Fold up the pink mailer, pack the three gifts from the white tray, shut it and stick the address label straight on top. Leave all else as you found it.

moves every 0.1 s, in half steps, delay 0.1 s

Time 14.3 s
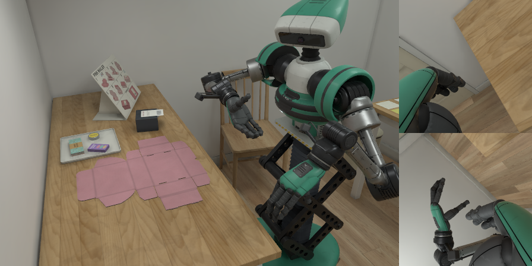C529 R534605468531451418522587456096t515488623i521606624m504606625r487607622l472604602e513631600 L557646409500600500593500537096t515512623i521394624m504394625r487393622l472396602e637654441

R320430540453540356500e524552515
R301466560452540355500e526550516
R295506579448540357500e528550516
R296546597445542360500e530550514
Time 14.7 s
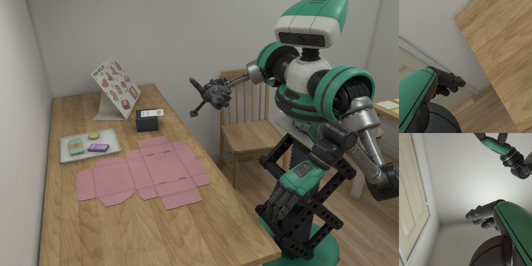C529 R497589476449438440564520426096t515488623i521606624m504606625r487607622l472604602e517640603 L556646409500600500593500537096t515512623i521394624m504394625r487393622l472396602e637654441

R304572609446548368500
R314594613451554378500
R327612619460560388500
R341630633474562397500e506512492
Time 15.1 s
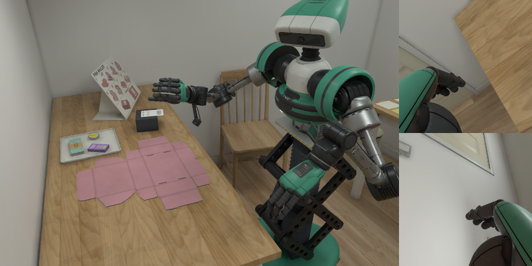C529 R455604498403496478521446419096t515488623i521606624m504606625r487607622l472604602e521647605 L557646409500600500593500537096t515512623i521394624m504394625r487393622l472396602e637654441

R359640653488560406500
R382642665495556412500
R416632665496552418500
R451620652495546422500
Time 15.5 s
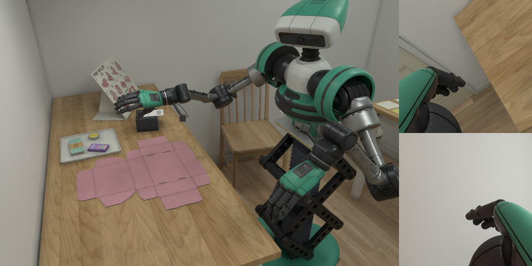C529 R427634528419558512451445432096t515488623i521606624m504606625r487607622l472604602e522648606 L556646409500600500593500537096t515512623i521394624m504394625r487393622l472396602e637654441

R479606634494538427500e493482520
R499588614493530431500e490480521
R512570594490524440500e493482518
R521558578490520447500e496488515
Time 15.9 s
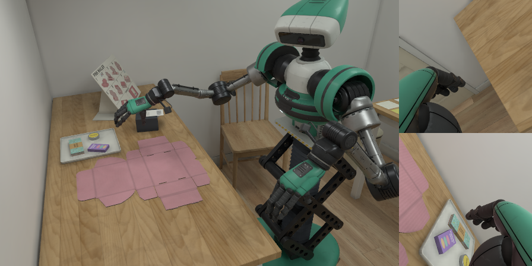C529 R423658556464590524414479453096t515488623i521606624m504606625r487607622l472604602e521645610 L556646409500600500593500537096t515512623i521394624m504394625r487393622l472396602e637654441

R524544562490516455500
R524532546490512463500
R521520534493508471500
R516514524494506479500
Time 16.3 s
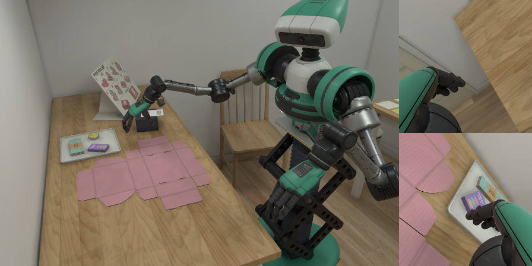C529 R428668569498598519407505464096t515488623i521606624m504606625r487607622l472604602e520643613 L556646409500600500593500537096t515512623i521394624m504394625r487393622l472396602e637654441

R510508513496502486500
hold
hold
R500498500
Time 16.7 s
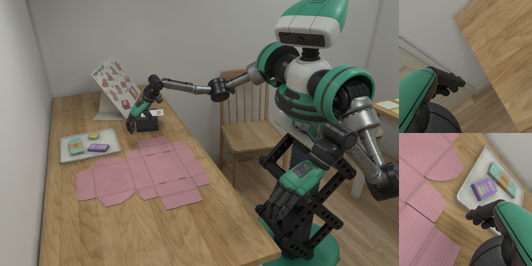C529 R431670572509598516407514465096t515488623i521606624m504606625r487607622l472604602e520642613 L556646409500600500593500537096t515512623i521394624m504394625r487393622l472396602e637654441

hold
hold
L467508524498500499500
L432518550498500496500
L412522567
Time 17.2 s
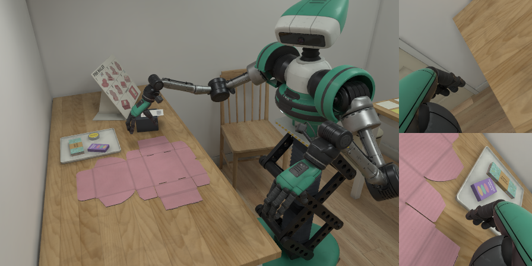C529 R431670572509598516407514465096t515488623i521606624m504606625r487607622l472604602e520642613 L553647412501600500593500537096t515512623i521394624m504394625r487393622l472396602e637653441

L411522566498500496500
L412522567498500496500
L412520567498500496500
L412520567498500496500
